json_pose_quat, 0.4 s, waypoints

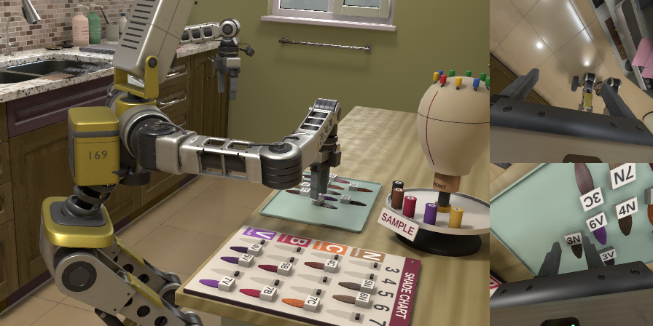R 463 -236 40, 0 0 -100, 80 60 0, 38. L 406 343 181, 0 0 -100, 0 -100 0, 110. Base. Camera -238 -1503 568, 35 89 -31, 94 -35 5
{"right": {"position": [0.463, -0.236, 0.040], "rotation": [0.001, -0.449, -0.894, 0.002], "gripper": 0.038}, "left": {"position": [0.406, 0.343, 0.181], "rotation": [0.000, -1.000, 0.000, -0.001], "gripper": 0.110}, "base": [0.000, 0.000, 0.000]}

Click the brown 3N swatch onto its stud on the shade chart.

{"right": {"position": [0.466, -0.232, 0.038], "rotation": [-0.002, -0.437, -0.899, 0.001]}, "left": {"position": [0.405, 0.343, 0.180], "rotation": [0.000, -1.000, 0.000, 0.000]}}
